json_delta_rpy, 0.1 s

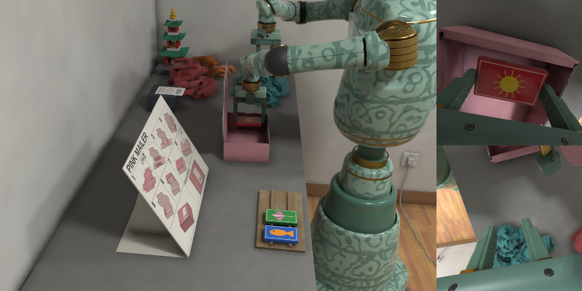R 408 -203 1041, 0 1 -100, 100 6 0, 36. L 447 -49 874, 0 2 -100, -100 -6 0, 89. Base. Camera 395 1504 1659, 9 -86 -50, -99 -12 2

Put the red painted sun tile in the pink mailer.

{"left": {"position": {"x": 0.2, "y": 0.9, "z": -12.2}, "grip": 0.71}}
